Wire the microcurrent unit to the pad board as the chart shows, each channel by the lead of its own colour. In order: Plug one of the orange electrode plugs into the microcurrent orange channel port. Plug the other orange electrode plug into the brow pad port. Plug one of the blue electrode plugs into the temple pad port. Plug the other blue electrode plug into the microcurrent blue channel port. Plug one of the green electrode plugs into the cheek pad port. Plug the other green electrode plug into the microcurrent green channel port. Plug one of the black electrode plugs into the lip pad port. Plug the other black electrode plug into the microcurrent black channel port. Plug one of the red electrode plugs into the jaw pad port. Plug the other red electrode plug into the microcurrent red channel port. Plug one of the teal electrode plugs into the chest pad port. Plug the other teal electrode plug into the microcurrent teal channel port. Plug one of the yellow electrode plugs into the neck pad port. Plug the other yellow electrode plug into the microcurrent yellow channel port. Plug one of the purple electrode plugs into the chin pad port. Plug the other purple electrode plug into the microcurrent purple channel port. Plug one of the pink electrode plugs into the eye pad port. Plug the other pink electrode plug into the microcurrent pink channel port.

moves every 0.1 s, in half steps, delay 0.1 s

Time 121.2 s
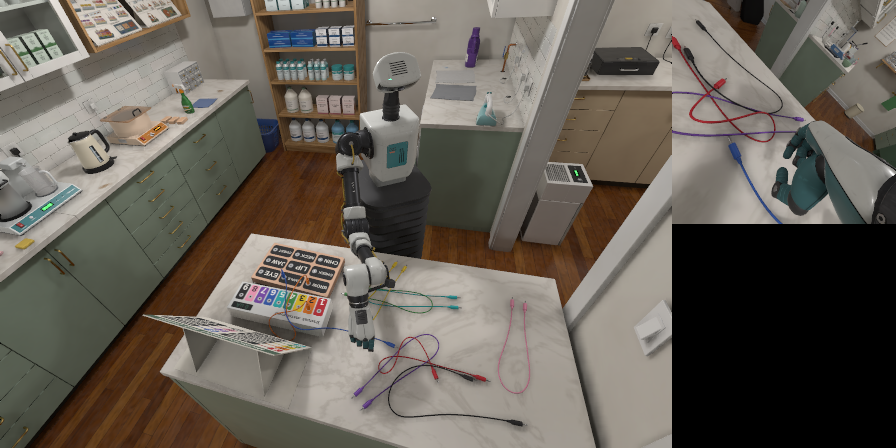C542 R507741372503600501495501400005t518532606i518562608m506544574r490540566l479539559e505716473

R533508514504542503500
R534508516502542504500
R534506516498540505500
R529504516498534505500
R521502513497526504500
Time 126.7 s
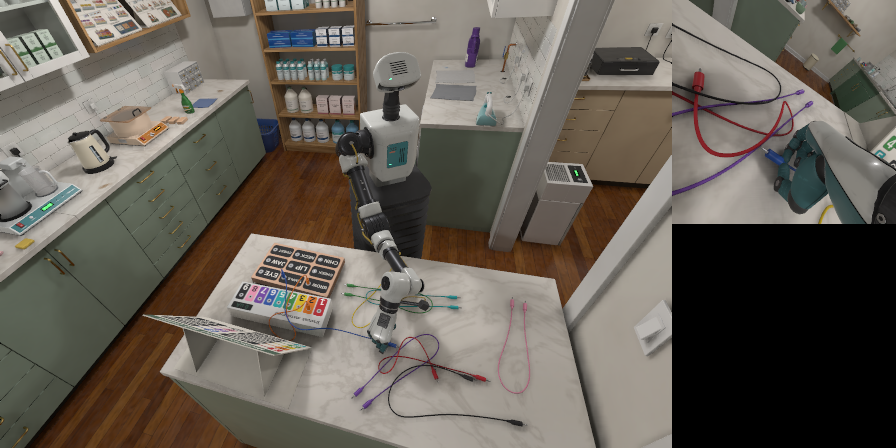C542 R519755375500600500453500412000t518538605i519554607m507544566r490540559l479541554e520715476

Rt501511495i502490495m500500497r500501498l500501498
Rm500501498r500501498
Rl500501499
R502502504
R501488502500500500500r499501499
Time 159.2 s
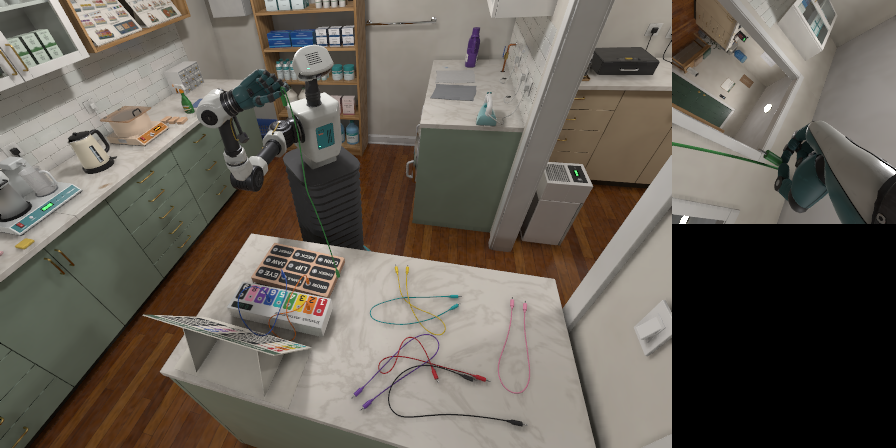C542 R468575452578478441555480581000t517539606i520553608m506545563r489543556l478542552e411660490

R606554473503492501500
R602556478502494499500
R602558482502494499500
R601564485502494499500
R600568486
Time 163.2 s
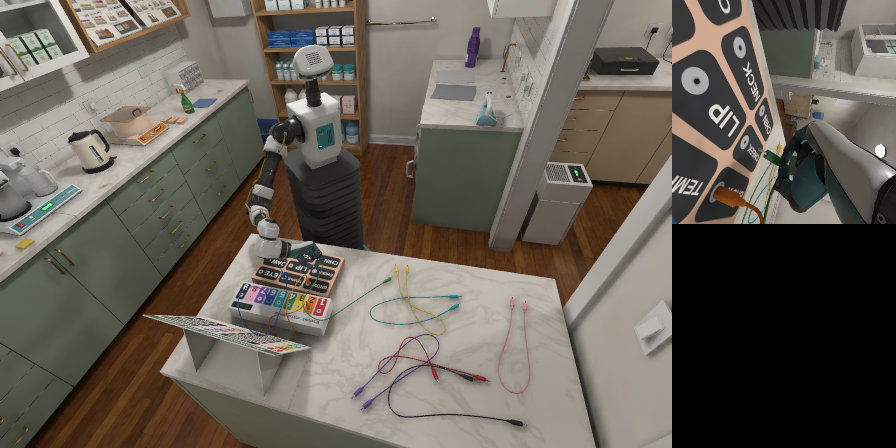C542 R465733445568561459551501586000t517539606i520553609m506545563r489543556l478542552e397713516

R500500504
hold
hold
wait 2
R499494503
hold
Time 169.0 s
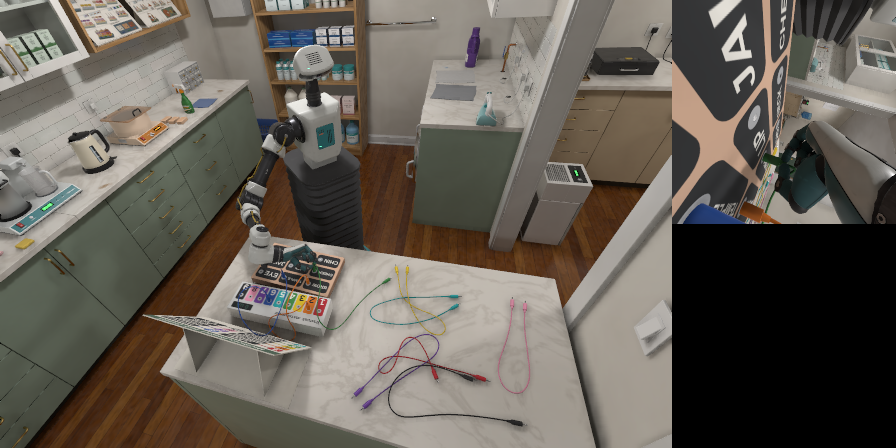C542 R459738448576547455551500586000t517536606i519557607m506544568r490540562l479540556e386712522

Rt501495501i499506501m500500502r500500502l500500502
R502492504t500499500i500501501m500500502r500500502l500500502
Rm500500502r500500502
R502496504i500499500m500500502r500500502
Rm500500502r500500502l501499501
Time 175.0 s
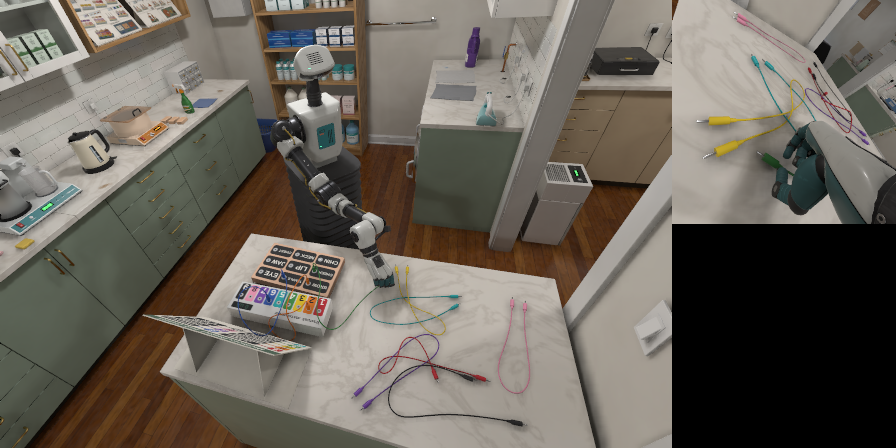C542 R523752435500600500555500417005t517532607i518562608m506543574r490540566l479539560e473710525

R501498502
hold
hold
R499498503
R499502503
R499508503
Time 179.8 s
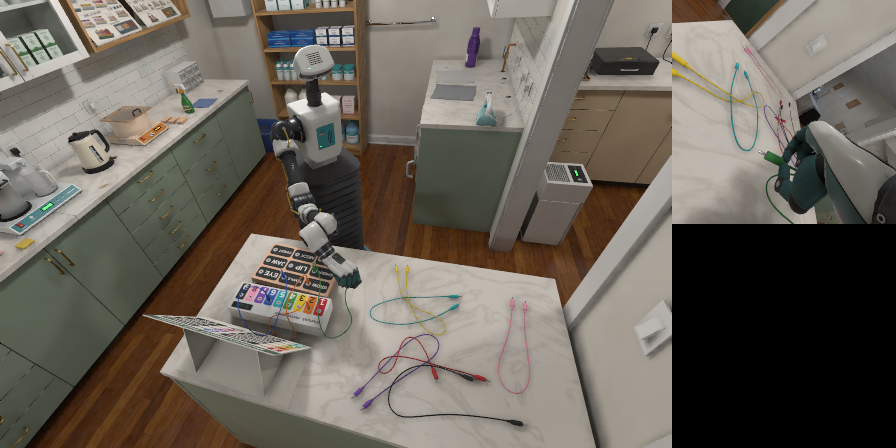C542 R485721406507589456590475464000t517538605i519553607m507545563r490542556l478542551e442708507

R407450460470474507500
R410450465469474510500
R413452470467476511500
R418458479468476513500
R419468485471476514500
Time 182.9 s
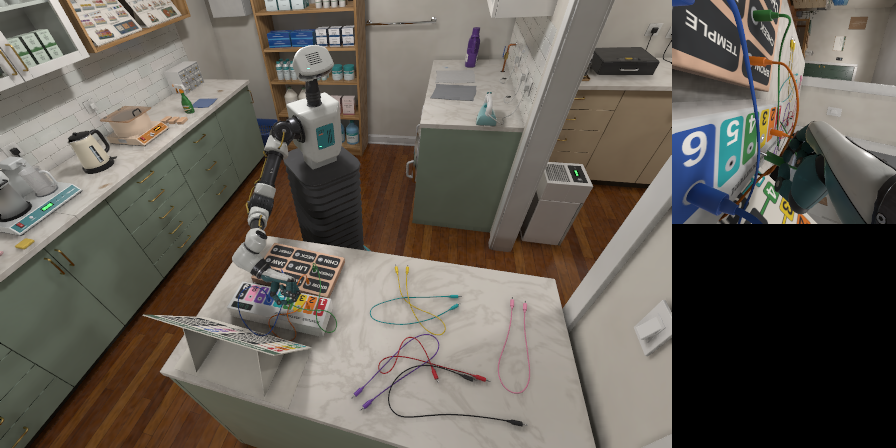C542 R441728399520558421597500525000t517538605i519553607m507545563r490542556l478542551e402706508

R506508499
R510508497
R508508498
R504504498
R501504502
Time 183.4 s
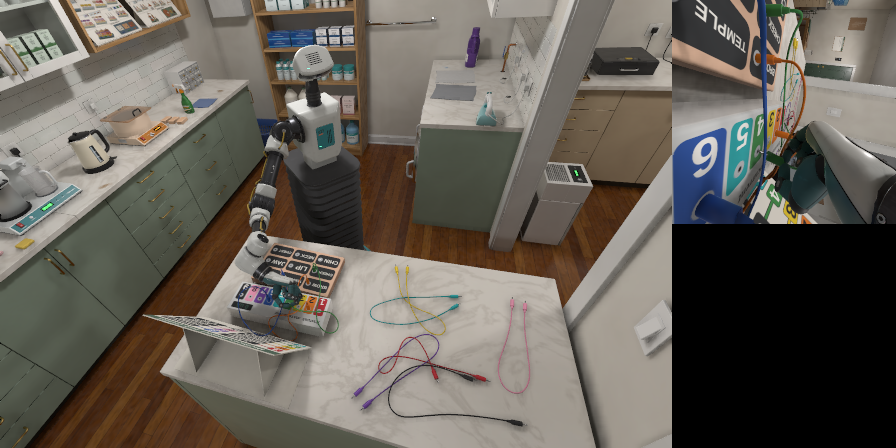C542 R442731397521557420597500525000t516538605i519553607m507545563r490542556l478542551e405706507

hold
hold
hold
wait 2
R503496501
R504498500
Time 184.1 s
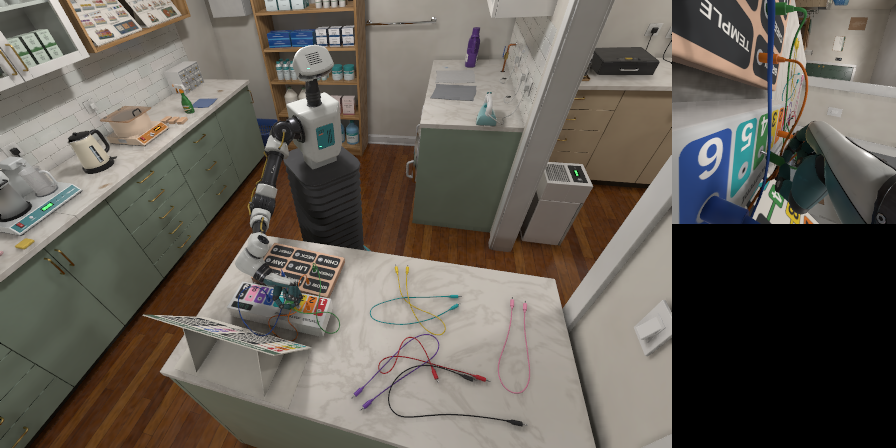C542 R442732397521557420597500525000t516538605i519553607m507545563r490542556l478542551e405706507

R504500500
hold
hold
hold
hold
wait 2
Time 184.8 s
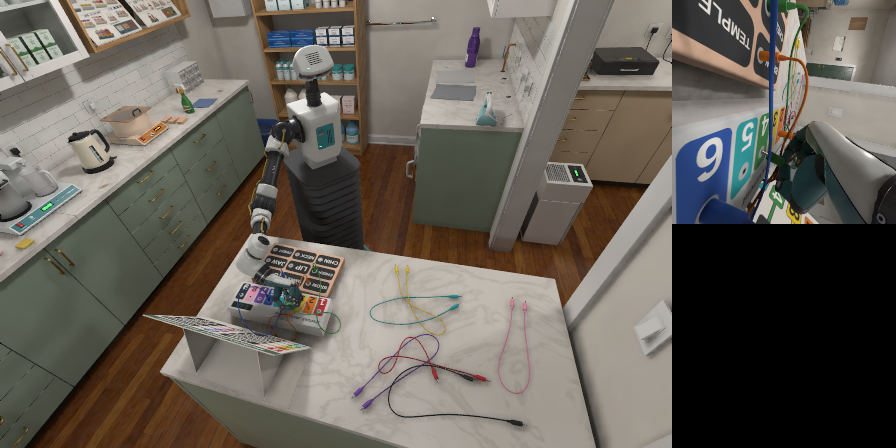C542 R443732397521557420597500525000t516538605i519553607m507545563r490542556l478542551e406706506

R500498504
R501500506
R499500510
R496494514497500499500
R492490518495500498500
R488490523492500498500
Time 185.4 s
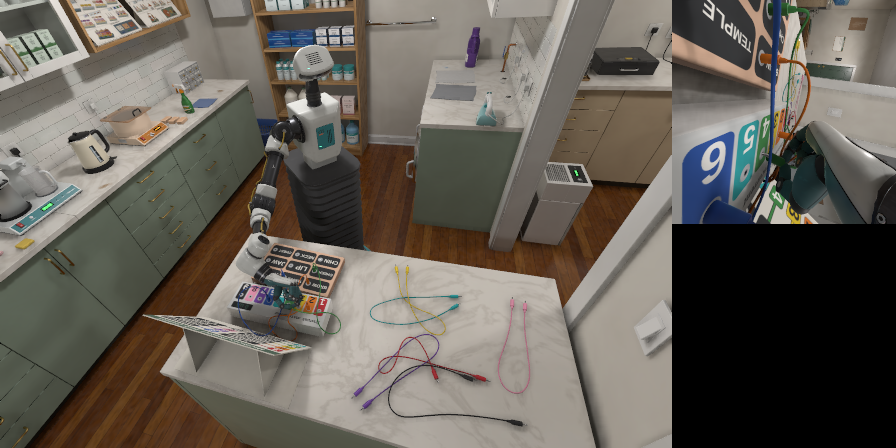C542 R442732398521556420597500525000t515538605i519553607m507545563r490542556l478542551e403707508

R487494526490500499500
R486498528492500498500t504511494i502488493r500501500
R484502529493500499500
R483504528493500499500
R484506525493500499500
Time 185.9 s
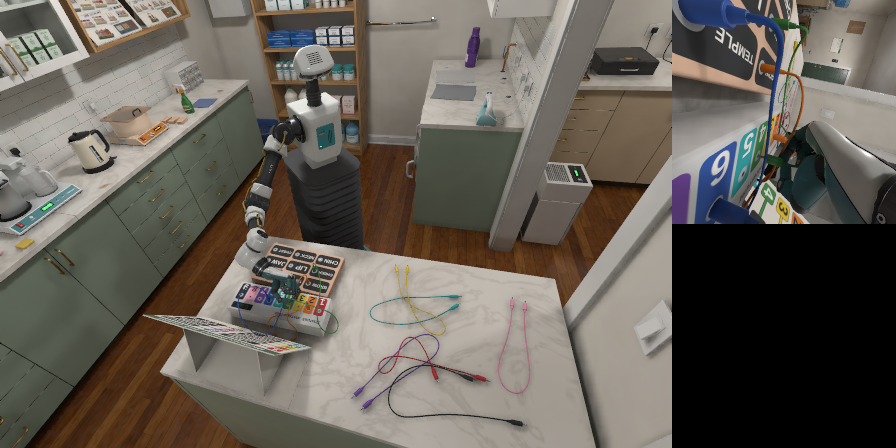C542 R440729403522549415597500525000t515539605i520554609m507545563r490543556l478542551e394709514

R487506518
hold
hold
R498502505
hold
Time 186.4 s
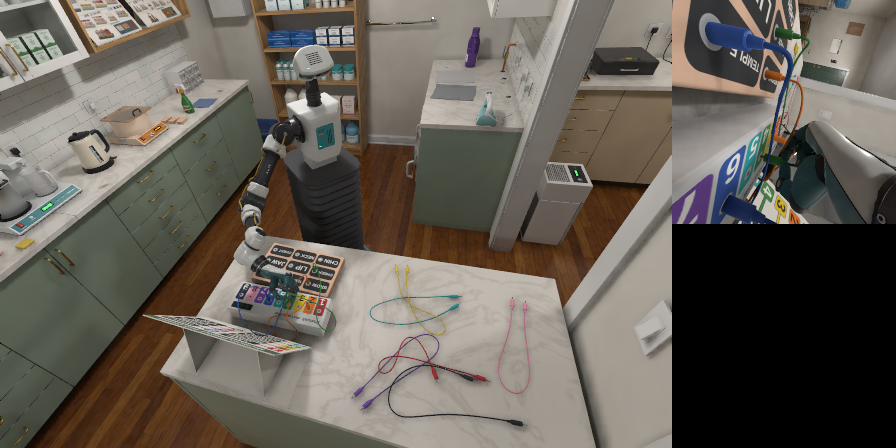C542 R439729405522547414597500525000t516539605i520555610m507545563r490543556l478542551e390709516

hold
R497506504t504515492i503483488
R495512503t504516491i503482487
R496518502
R497520504
R497520504
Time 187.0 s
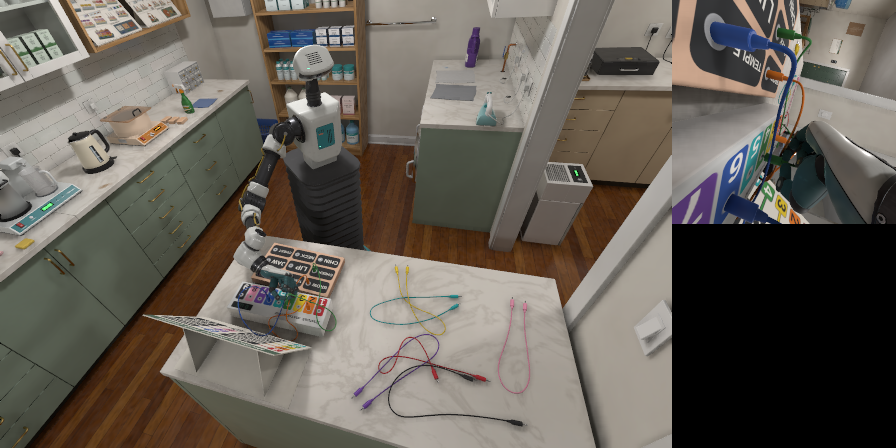C542 R438730405522546414597500525000t515539605i519555609m507545563r490543556l478542551e391709516

R497520504
R497522504
R497522504
hold
hold
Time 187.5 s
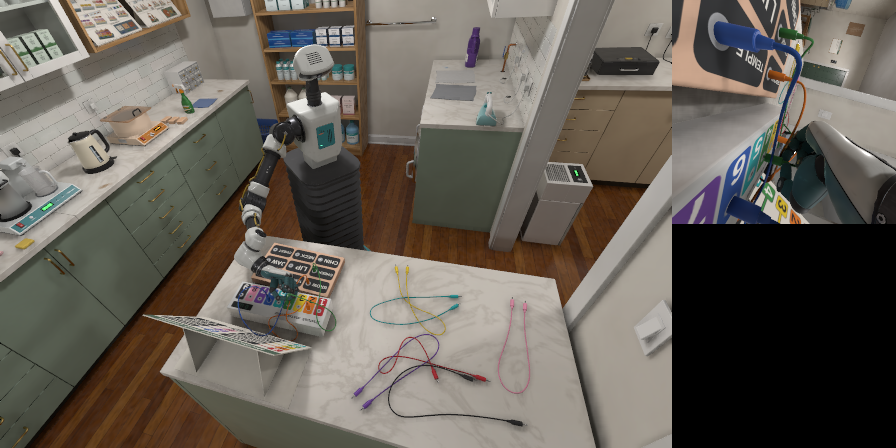C542 R438730405522546414597500525000t515539605i519555609m507545563r490543556l478542551e391709516

hold
R497522506
hold
R500524504
R501518502
R499518503
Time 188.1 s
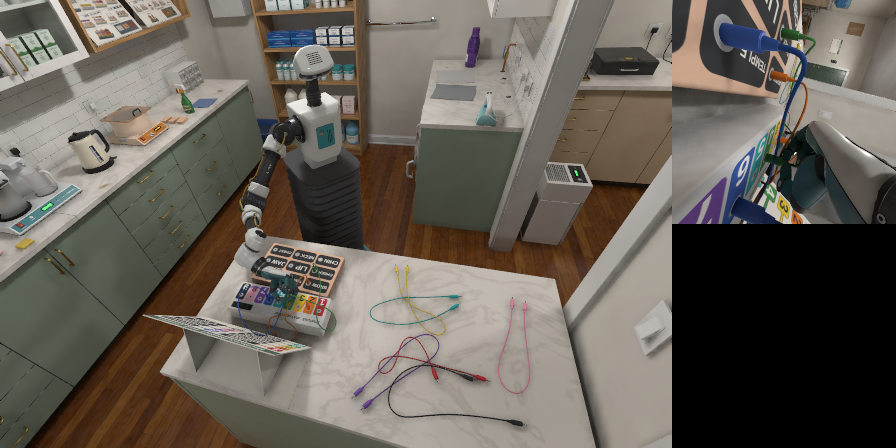C542 R438731404522546414597500525000t515539605i519555609m507545563r490543556l478542551e391710516

R496520502
R495522503
hold
R496522505
R498522505
hold
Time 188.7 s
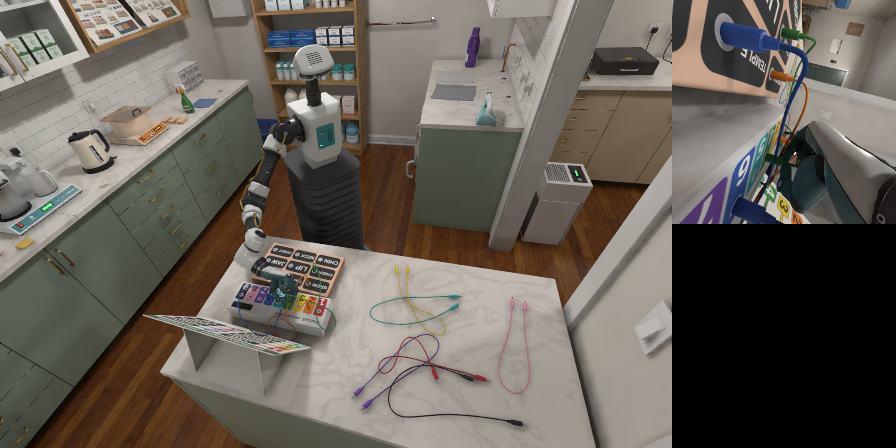C542 R438731404522546414597500525000t515539605i519555609m507545563r490543556l478542551e391710516

hold
R499506503501500502500i504483487
R497512504t504510495i503488491m500499502r500499502l500499501
Rt503501499i501498496m500498507r500499504l501499503
R498512505t502494502i499506498r500498508l501498507
R499510507504500503500t503492503i500507499m500500505l501499505
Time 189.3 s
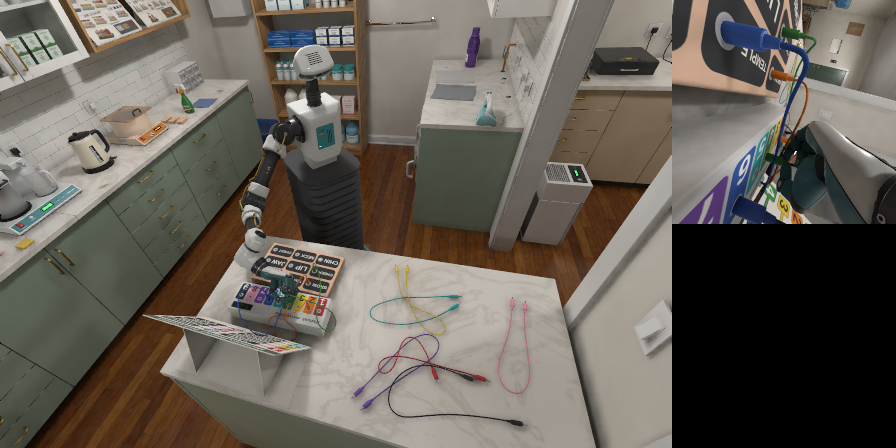C542 R438731404522546414597500525000t515539604i518557608m507543568r490541561l479540554e391710516

R499508507t503492503i499506500m500500502r500499505
R500504504t504494502i499503500m500500502l500500502
Rt501499500i499500500m499500504r500500502
Rt500501500i500499500l500500502
Rm500500502
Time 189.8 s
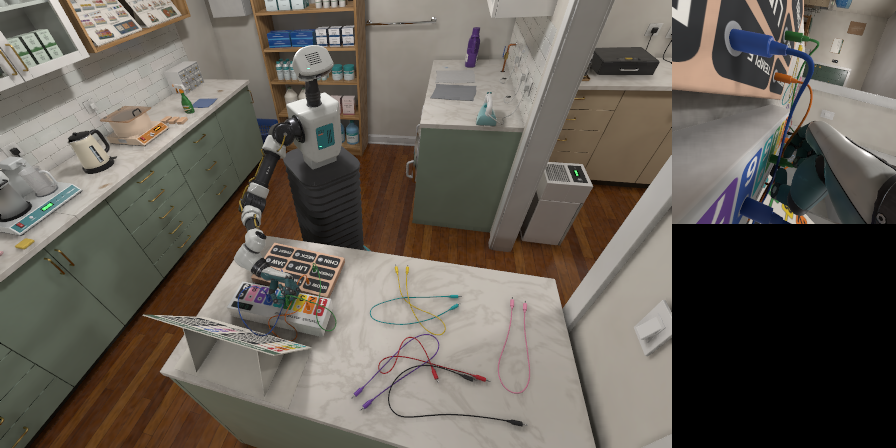C542 R438733405522548415597500525006t518531607i518562608m506543574r490540566l478539559e391710517

hold
R499488510
R495474523
R490450540
R487428551501502497500
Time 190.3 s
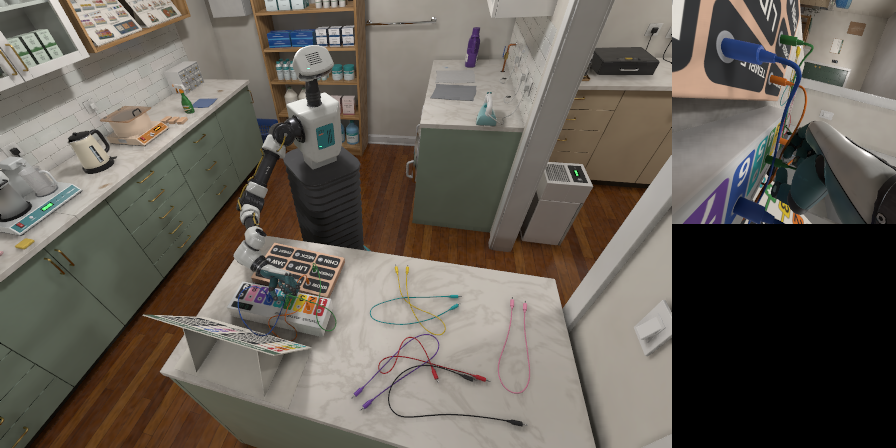C542 R437729408522548415597500525005t518532607i518562608m506543574r490540566l478540559e385708519

R487412539505508493500
R489404509510518485500
R488408482515524482500
R484418470518528479500
R475434471519530480500
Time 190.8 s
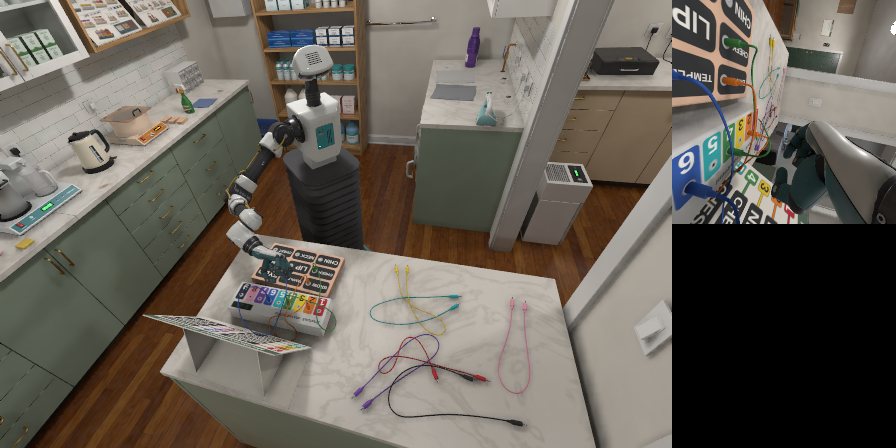C542 R433709410515553417599488510005t518532607i518562608m506543574r490540566l478540559e377700519

R467450473517532481500
R460460477516532484500
R456470479516532484500
R452478479516532484500
R448488481516534484500
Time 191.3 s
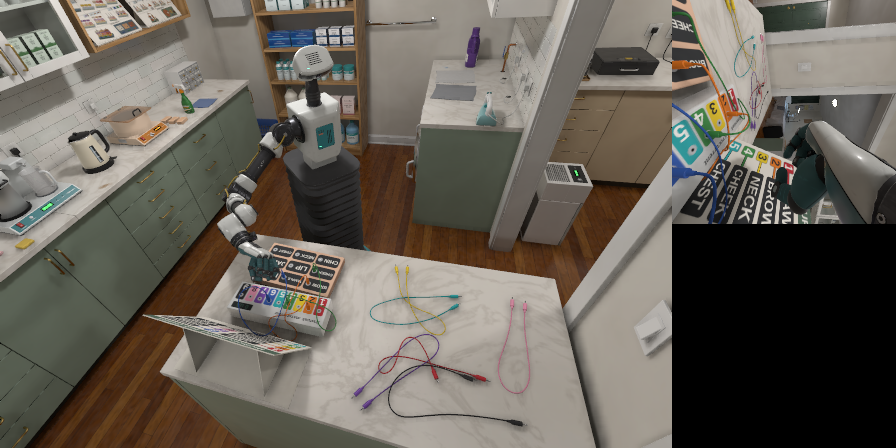C542 R423701403503564423595475482005t518532607i518562608m506543574r490540566l478540559e378697517

R445496480515534485500
R442504482514534488500
R438510484514534488500
R436516487514536488500
R432522489515536490500
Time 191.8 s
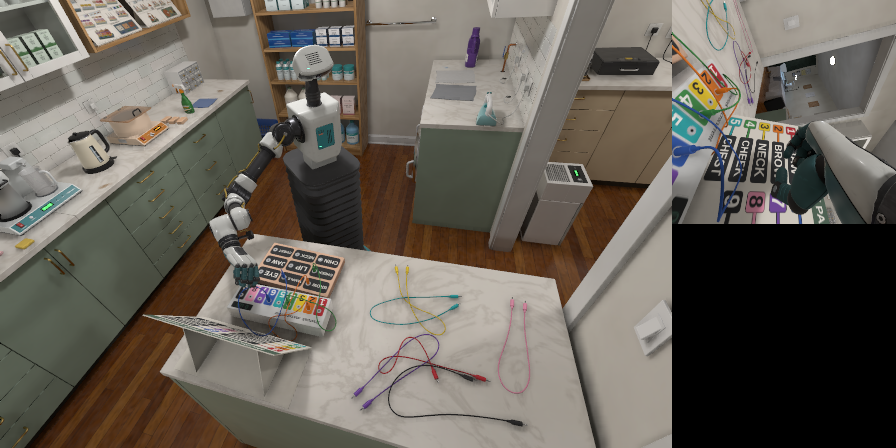C542 R408703399490574433582468453005t518532607i518562608m506543574r490540566l478540559e377696516

R429528491513536491500
R435528495512532493500
R451522498509526495500
R470512500505516497500
hold
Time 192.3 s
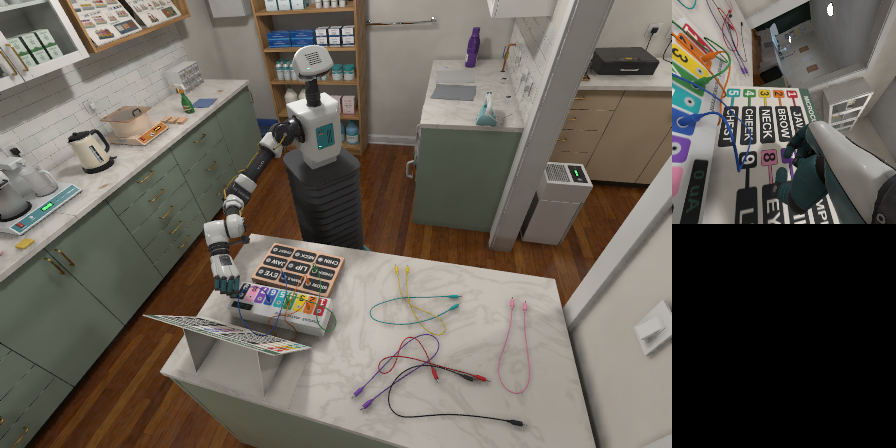C542 R394710397481580444567469433005t518532607i518562608m506543574r490540566l478540559e378697517

hold
hold
hold
B505503501
B513509503
B522515506
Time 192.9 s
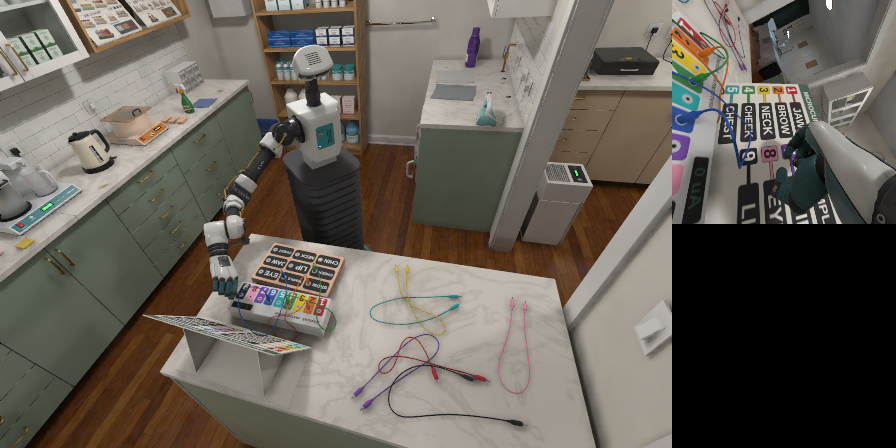C542 R395710396481580444567469432005t518532607i518562608m506543574r490540566l478540559e380697515

B530521508
B537527510
B543531511
B547533512
B549534512
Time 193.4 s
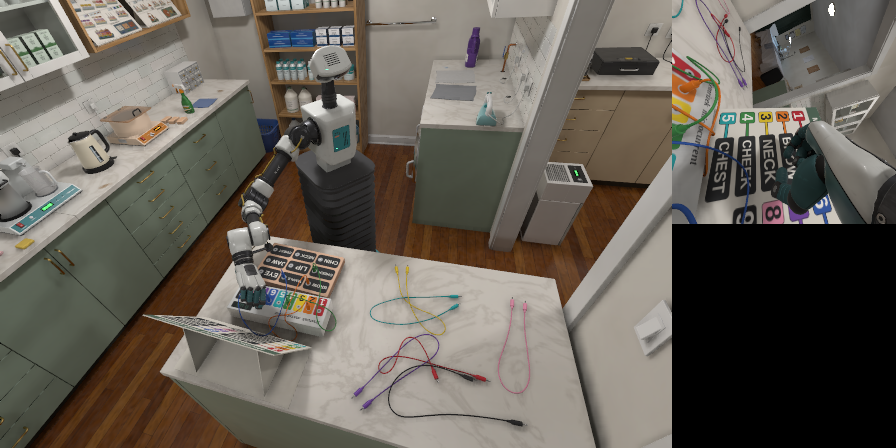C542 R425710384482580443569469435005t518532607i518562608m506543574r490540566l478540559e405697502

B548533512
B546532512
B542529511
B535525509
B528520507
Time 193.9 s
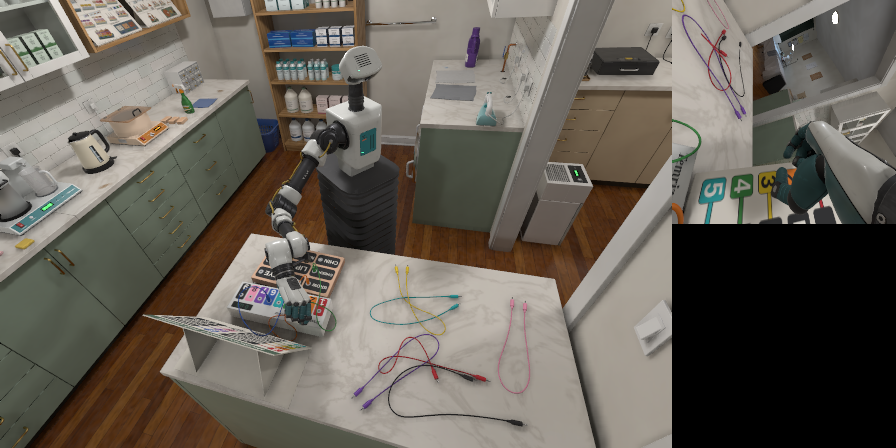C542 R461710369485580443572469438005t518532607i518562608m506543574r490540566l478540559e433697489

B520514505
B511507503
B505503502
B508505502
B516509504
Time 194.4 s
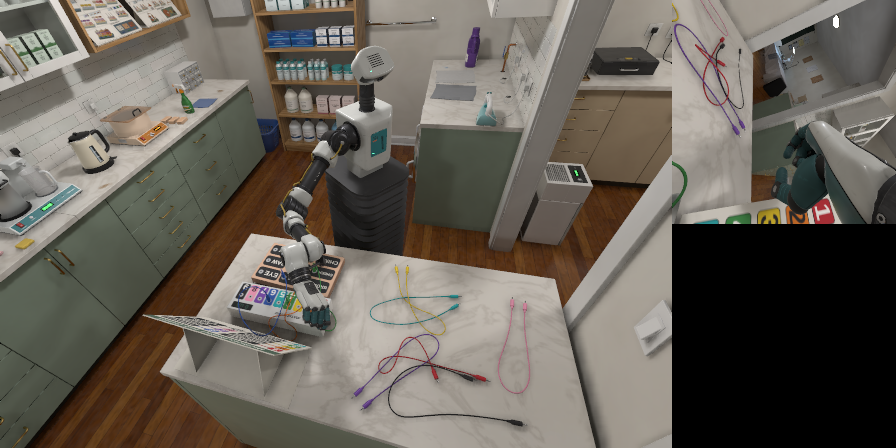C542 R467710367486580442572469439005t518532607i518562608m506543574r490540566l478540559e441697485

B525514506
B533519508
B541523509
B545526511
B547527512
